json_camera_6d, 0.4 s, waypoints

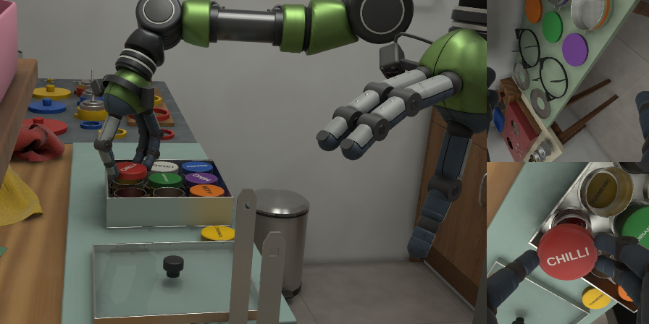R -185 4 1103, -6 95 31, 56 -23 80, 50, tips 0 -35 145, 12 32 146, -12 32 146. L 110 24 521, -59 78 -21, 52 56 64, 126, tips 0 75 145, 12 -74 147, -12 -74 147. Base. Camera 457, 7 -95 -30
{"right": {"position": [-0.185, 0.004, 1.103], "rotation": [-0.829, -0.218, 0.515, 0.556, -0.226, 0.800], "gripper": 0.050, "thumb": [0.000, -0.035, 0.145], "index": [0.012, 0.032, 0.146], "middle": [-0.012, 0.032, 0.146]}, "left": {"position": [0.110, 0.024, 0.521], "rotation": [-0.618, -0.272, 0.737, 0.518, 0.564, 0.643], "gripper": 0.126, "thumb": [0.000, 0.075, 0.145], "index": [0.012, -0.074, 0.147], "middle": [-0.012, -0.074, 0.147]}, "base": [0.000, 0.000, 0.000]}

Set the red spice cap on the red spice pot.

{"right": {"position": [-0.182, 0.015, 1.102], "rotation": [-0.829, -0.224, 0.513, 0.556, -0.223, 0.801], "gripper": 0.035, "thumb": [0.000, -0.021, 0.142], "index": [0.012, 0.021, 0.144], "middle": [-0.012, 0.021, 0.144]}, "left": {"position": [0.109, 0.023, 0.523], "rotation": [-0.618, -0.271, 0.738, 0.518, 0.565, 0.642], "gripper": 0.126, "thumb": [0.000, 0.075, 0.145], "index": [0.012, -0.074, 0.147], "middle": [-0.012, -0.074, 0.147]}, "base": [0.000, 0.000, 0.000]}
